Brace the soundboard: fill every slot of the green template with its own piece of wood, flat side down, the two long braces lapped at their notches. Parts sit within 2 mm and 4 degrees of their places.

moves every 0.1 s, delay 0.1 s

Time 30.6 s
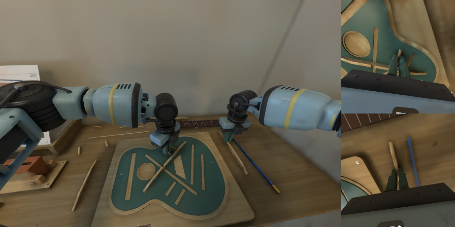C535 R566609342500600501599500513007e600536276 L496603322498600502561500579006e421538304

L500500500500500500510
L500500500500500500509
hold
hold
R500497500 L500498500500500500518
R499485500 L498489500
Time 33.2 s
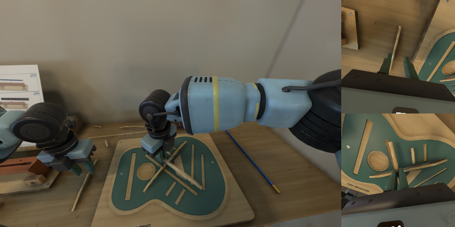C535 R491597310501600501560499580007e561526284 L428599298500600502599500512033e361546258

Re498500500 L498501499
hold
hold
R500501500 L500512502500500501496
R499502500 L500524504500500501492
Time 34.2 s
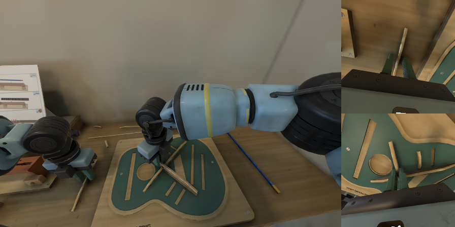C535 R489601309500600500559499580007e559528284 L426608299499600502599501510025e360549257

L500500500500500500475
hold
hold
hold
hold
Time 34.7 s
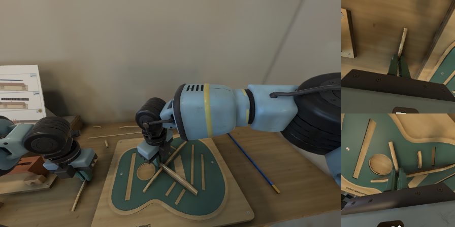C535 R489601309500600501559499580007e559528284 L426609299499600502599501510006e360549257

hold
R500504500
R500507500
R500507500
R500505500
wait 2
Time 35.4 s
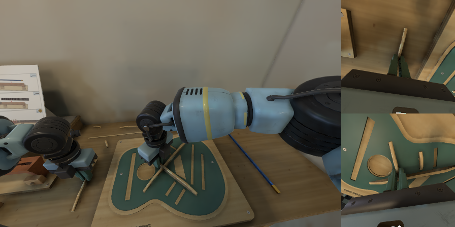C535 R489603309500600501559499580007e559529284 L426609299499600502599501510006e360549257

R500501500500500500510
R500501500500500500509
hold
hold
R501498500500500499517 L500497500
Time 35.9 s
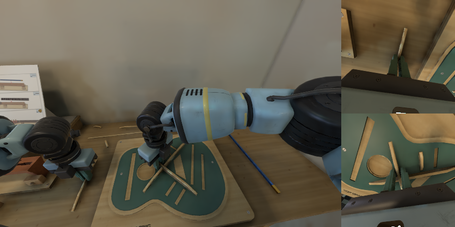C535 R489604309500600501559499580016e559529284 L426609299499600501599501510006e360549257

R505489500 L500486501
R513479500500500500500 L504475501e501490504
R530479500 L519472503500502500500e510486520
R545484499 L536475506499503500500e521483534
R553489499 L547481508499504500500e529482544
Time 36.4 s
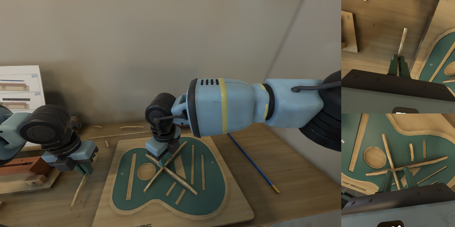C535 R498597310501600501560499580033e566525284 L431599300499600502600501509006e362545260

R554489500 L550487508500504500500e534483544
R553489499 L550491508500505500500e537485542
R553491498 L550494508499505500500e542487540
R554491499 L551495509499504500500e543487536
R554492499 L551496509500504499500
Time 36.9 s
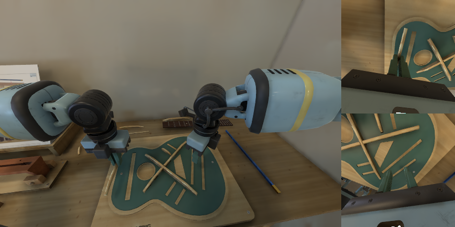C535 R527591309500600501559499580033e591521276 L458593304498600500600502500006e380536283

R554491499 L551498508500504499500
R553491499500500500500 L551499508500505500500
R553491499 L551500508500505500500e549497522
R554492499 L551501509500504499500e549495517
R554491499e530503470 L551502509500504499500
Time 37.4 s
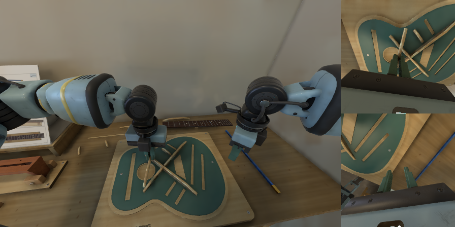C535 R555586308500600501559499580033e613522262 L485592309498600500600502492006e406533299

R553490499e526502471 L551502509501505500500
R553490499500500500500e524504471 L551504508501505500500
R553492499e521507473 L549508508500504500500
R550490499e517504475 L546510508500504499500
R545490499500500500500 L539513507500503499500
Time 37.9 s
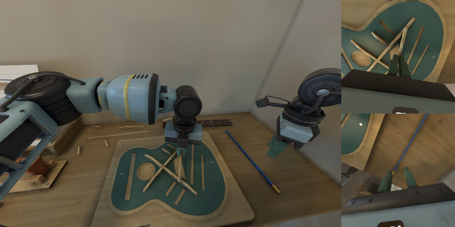C535 R584581308499600501559499580033e628525247 L512595313498600499599502484006e433533305

R535491499 L525516505
R524493500 L511516503
R512496500 L502510501
L499504500
hold
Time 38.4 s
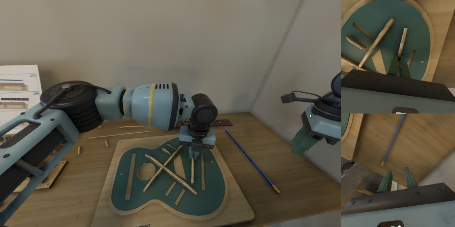C535 R598578308499600501559499580033e633527239 L522601315499600499598501482006e445538305

R500500500
hold
L500501500500501500500
R500500500 L500502499
L500503499
L500504500
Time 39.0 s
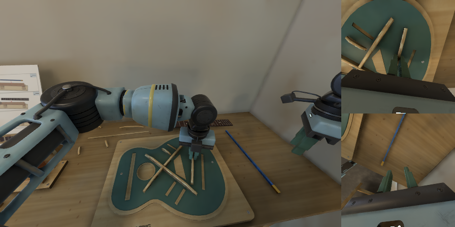C535 R598578308500600501559499580033e633527239 L522602315499600500598501481006e445539305

hold
L500502501
L500502501
L500504500
hold
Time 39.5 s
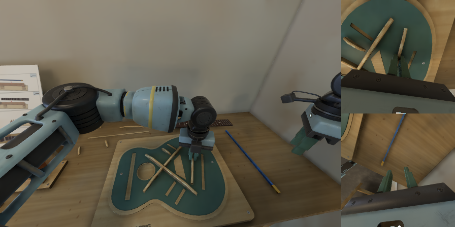C535 R598578308500600501559499580033e633527239 L522603315499600500598501481006e445539305

hold
hold
L500502500499500500510
L499502500499500500509
hold
hold
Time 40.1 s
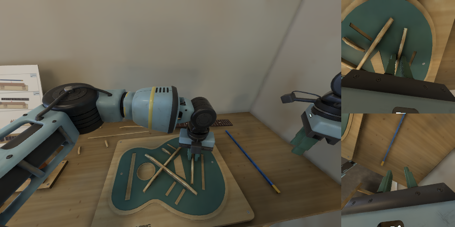C535 R598578308500600501559499580033e633527239 L522604315499600500598501482014e445540305

L498495500500500500518
L495484501500499500500
L484479504500496500500
L468484508500492500500
L456491511500489500500e458491500
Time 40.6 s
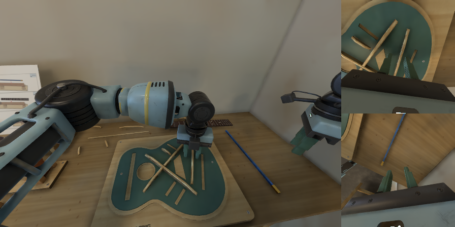C535 R598578308500600501559499580033e632527239 L518598316499600500599501484033e441537305

L452495511500488500500
L452497511500488500500
L451498511500488500500
L451499511500488501500e457499490
L452499511500488501500e460497488
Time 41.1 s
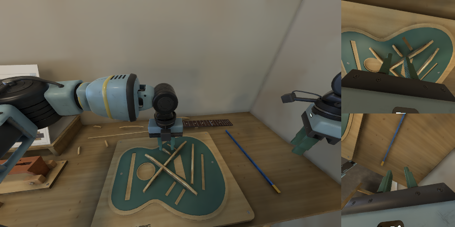C535 R598578308500600501559499580033e633527239 L496595321500600501600500503033e417535303

L453500512500488500500e460500486
L452500512500488500500e462503485
L452501511500488501500e465503484
L452501512500488501500e466502482
L452502511500489500500
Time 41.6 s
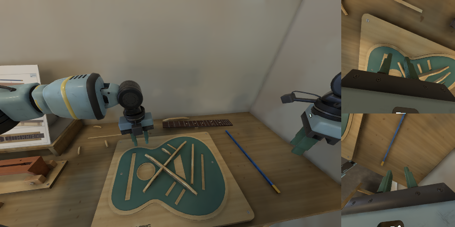C535 R598578308500600501559499580033e633527239 L467595327499600501596501528033e396536295

L452503511500489500500
L452503512500488501500
L452504512500488501500
L454505511501488500500e477504480
L456505510501489500500e481502482
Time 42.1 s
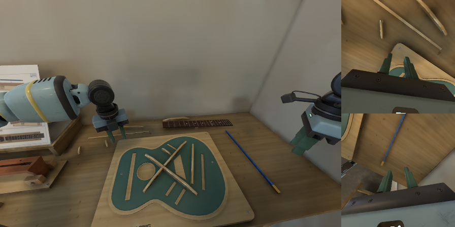C535 R598578308500600501559499580033e633527239 L441597333499600501588501548033e381539284

L463505509500492501500
L473505507500495501500
L484504504
L493502502501499500500
hold
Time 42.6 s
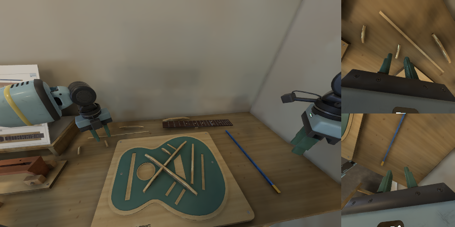C535 R598578308500600501559499580033e633527239 L425599337498600501581501559033e374541277

hold
L502513499500500500496
L502525499499500500492
L501525499
L500515500
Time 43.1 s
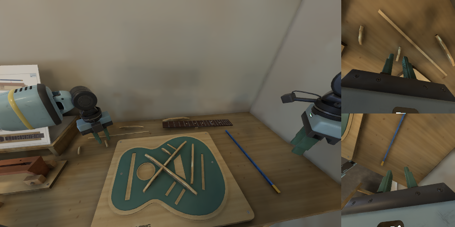C535 R598578308500600501559499580033e633527239 L424604337499600501580501559025e374543278

L501507500
hold
hold
L499500500501500500475
hold
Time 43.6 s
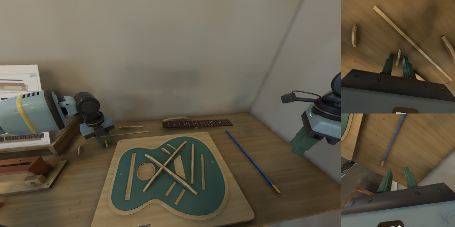C535 R598578308500600501559499580033e633527239 L425609337499600501580501559025e374544278

L500500500
hold
hold
hold
L500487500
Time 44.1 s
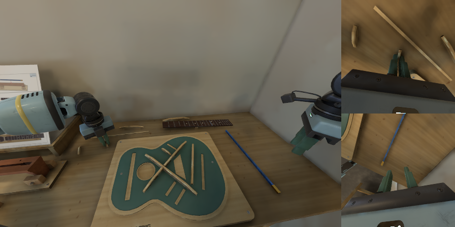C535 R598578308500600501559499580033e633527239 L425609337499600502580500559006e374545278

L504474500e501487501
L519469498499499500500
L534472496499497500500
L545479495499495500500
L550486495500495500500
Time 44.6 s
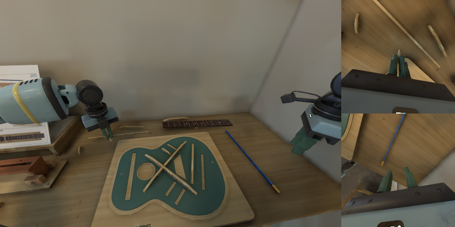C535 R598578308500600501559499580033e633527239 L434596336498600501578500562006e377540281

L551491494500495500500e531490523
L551494494500494500500e533489522
L552496495500494500500
L552497495500495500500
L551500495500495500500
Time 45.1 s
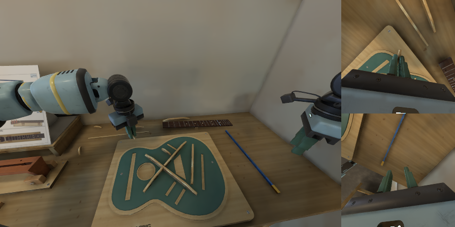C535 R598578308500600501559499580033e633527240 L462592334498600501572501570006e393535293

L551500495500494499500e539495516
L551503494500494499500e543495515
L551504494500495500500e543499513
L548507495500495500500e542503511
L542510496500496500500e537505508
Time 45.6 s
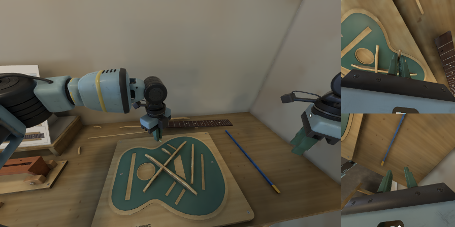C535 R598578308500600501559499580033e633527239 L489593331498600501564501577006e415533302

L529512497500497500500e526505505
L518511498e516503503
L507508499e507504501
Le501501501
hold
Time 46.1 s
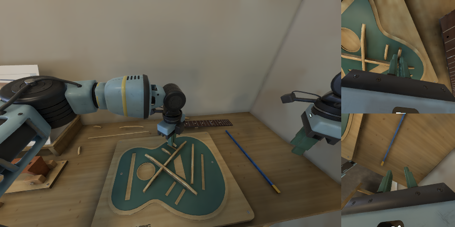C535 R598578308500600501559499580033e633527239 L501599329498600501561501579006e428535305

hold
L501506500501500499500
L501512500
L500512500
L500507501
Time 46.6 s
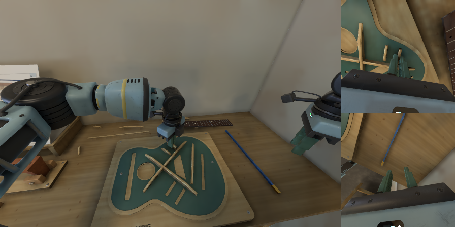C535 R598578308500600501559499580033e633527239 L501602329499600502561499579006e428536305

L500505501
L500504500
L500503500
hold
hold
L500501500
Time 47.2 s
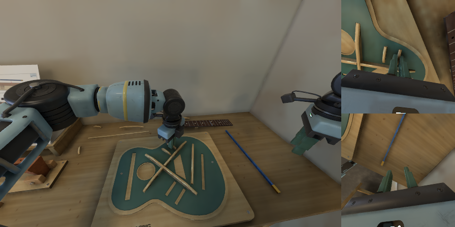C535 R598578308500600501559499580033e633527239 L501603330498600502561499579006e428537305

L500500500
L501499500
L501500499
L500501499
L500503500
L500503500
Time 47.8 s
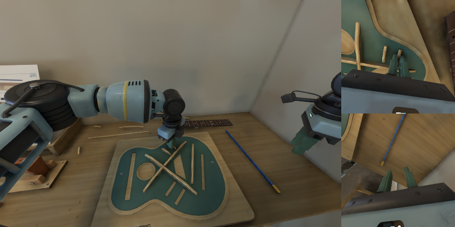C535 R598578308500600501559499580033e633527239 L501603329499600502561499579006e428538305

hold
hold
L500501500500500500510
L500501500500500500509
hold
hold
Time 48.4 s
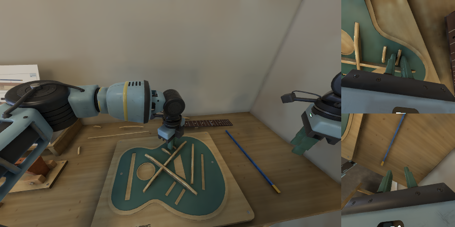C535 R598578308500600501559499580033e633527239 L501603330499600502561499579015e428538305

L498495501500500500518
L496483502500499500500
L487477509501495499500
L473482518502490499500
L462491524502486499500e472493494
L460496526502485498500
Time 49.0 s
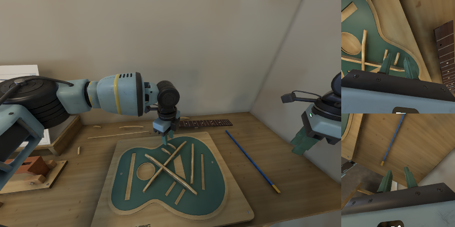C535 R598578308500600501559499580033e632527239 L495596333499600503555498583033e422535304

L460497526503485498500
L460500526503485499500
L460500526503485500500
L459502526502485500500e480502493
L459503526502485499500e481501493
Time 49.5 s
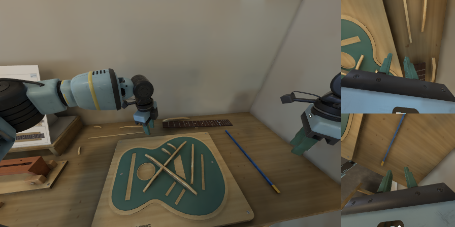C535 R598578308500600501559499580033e633527239 L474595347500600508530492595033e408536300

L460503526503485499500e483501493
L461504525503486500500
L463506524503486501500
L469507520503489500500
L477507515502493500500
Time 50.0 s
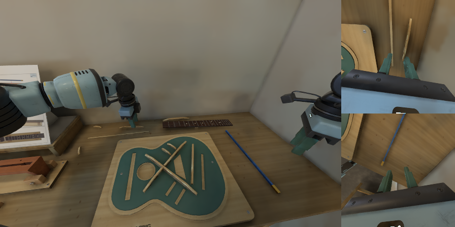C535 R598578308500600501559499580033e633527239 L452597361498599513503487599033e400537297

L486505509501496500500
L494503504
hold
hold
hold
L502512501500500500496
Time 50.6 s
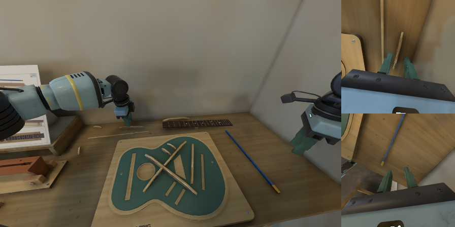C535 R598578308500600501559499580033e633527239 L445599365498599514496486599033e398539296

L503523502500500500492
L502524503
L500515502e503503502
L500507501
hold
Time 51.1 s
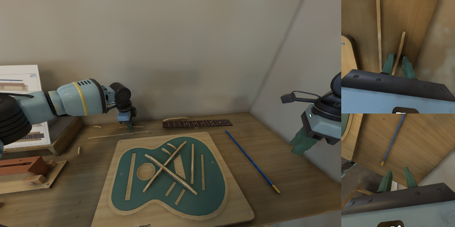C535 R598578308500600501559499580033e633527239 L446608366498599514496486599025e399543297

L500501500
L500500500500500501475
hold
L500500500500500500500
hold
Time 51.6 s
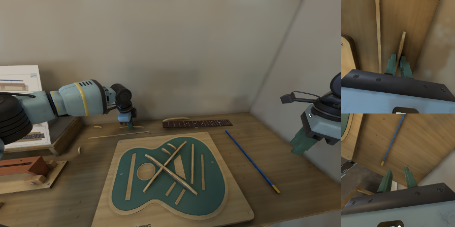C535 R598578308500600501559499580033e633527239 L446609366497599514496485599007e400543298

hold
hold
L500487500
L503474497500499500500
L517469487499492499500
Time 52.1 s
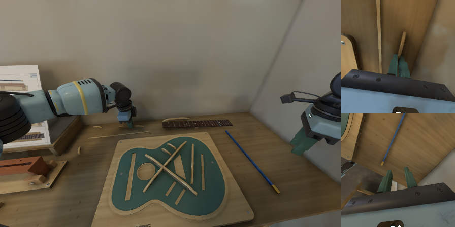C535 R598578308500600501559499580033e633527239 L446605366497599514496485599006e400542297

L531474476498485499500
Re500500500 L540481470498482500500e514484503
L543487468497480499500e518485505
L544491467497479499500e521489506
L544493466497479499500e521490505
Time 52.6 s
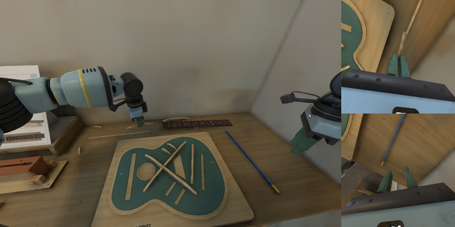C535 R598578308500600501559499580033e633527240 L464594353495599511467488593006e404534298

L544496466497479498500
L545495467498479498500
L544498466498479498500
L544499466498479498500e530493505
L544500466498479498500e532493504
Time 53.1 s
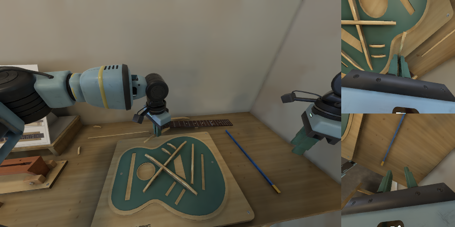C535 R598578308500600501559499580033e633527239 L488592334495600506433492574006e417530302

L545500466498479498500e533495503
L545502466498479498500e534497502
L545502467499479498500e537495500
L545505467499479498500
L543507468499479498500
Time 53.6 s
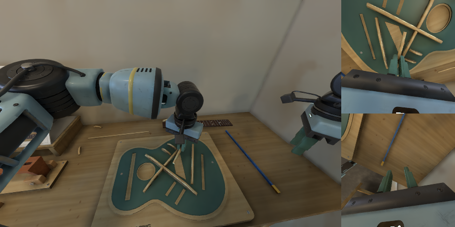C535 R598578308500600501559499580033e633527239 L512593316496600503410495543006e436527303

L539509471499482497500
L533512476500486498500
L521516485500492499500
L509516493e509504499
L502510498
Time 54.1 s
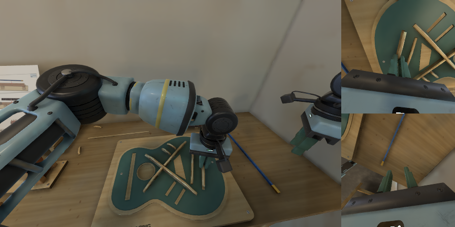C535 R598578308500600501559499580033e632527240 L529600304499600502402498520006e452529302

hold
hold
hold
L500502501
L500503501501500500500
L500504500
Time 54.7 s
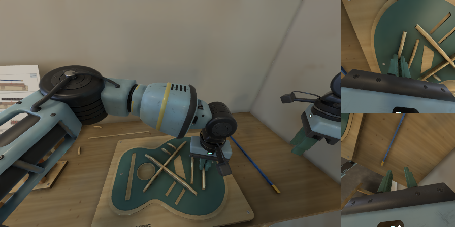C535 R598578308500600501559499580033e633527239 L529602304499600502402499520006e453530302

L500504499
L500503499
L500502499
L500502500
L500503500
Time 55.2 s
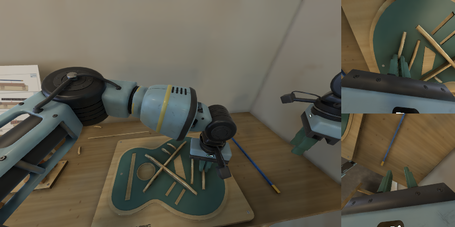C535 R598578308500600501559499580033e633527239 L529603304499600503402499520006e453531302

hold
hold
L500501500500500500510
L500501500500500500509
hold
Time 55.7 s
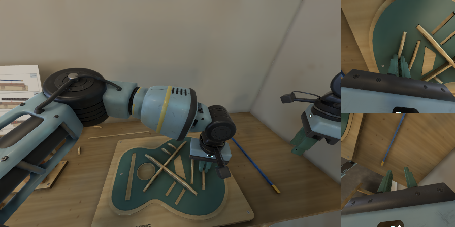C535 R598578308500600501559499580033e633527239 L529604304499600502402499520013e453531302

hold
L498493501
L495481503500502500500
L484477509500505500500
L470483518500510500500
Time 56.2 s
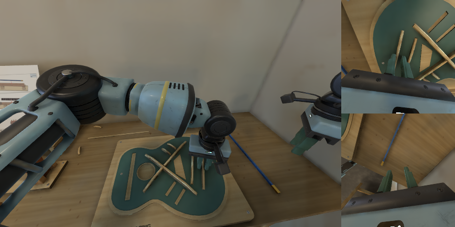C535 R598578308500600501559499580033e633527239 L528599305499600502402499522015e452530302

L460491524500513500500e461497504
L456496526499514500500e458498502
L456499526499514500500
L457501526499514501500
L458502525500514501485
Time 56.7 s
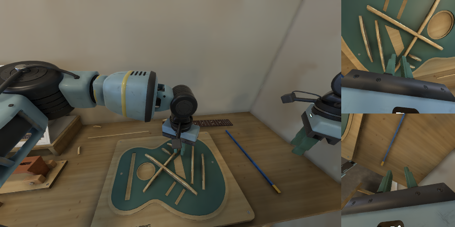C535 R598577308500600501559499580033e633527239 L506595317500600501410499545015e432528303

L460504523500513501500e468505497
L466505520500510501500e473504496
L476506515500507500500e482503497
L485505509500504500500e490505499
Le495501499
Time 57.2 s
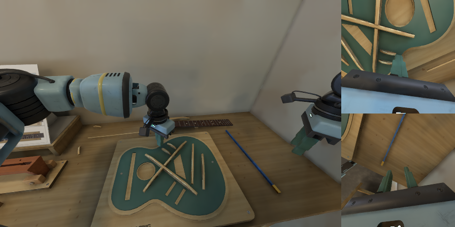C535 R598578308500600501559499580033e633527239 L488597327499600501421499561000e416531302

hold
hold
hold
hold
L500507500
L501514501
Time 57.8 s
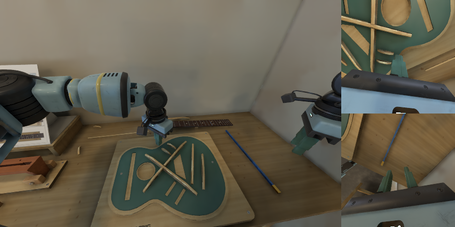C535 R598577308500600501559499580033e633527239 L488597328499600501421498561000e415531301

L501515500
L500510500
L501505499
L502502498
L503501498
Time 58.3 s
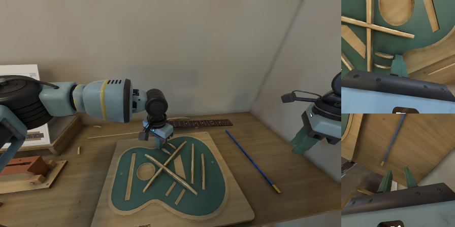C535 R598577308500600501559499580033e633527239 L488603328499600501421498561000e416534302

L502500498
L501500499
hold
L500497500
L499493501
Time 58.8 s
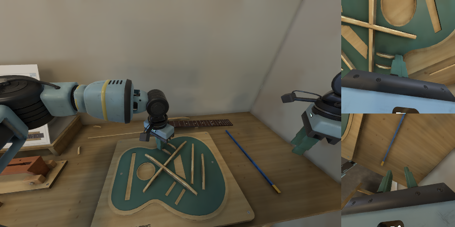C535 R598577308500600501559499580033e633527239 L489603327499600501421498561000e416534302

L499487501
L499483501
L500480500
L500481500e502489498
L500489500e501491498
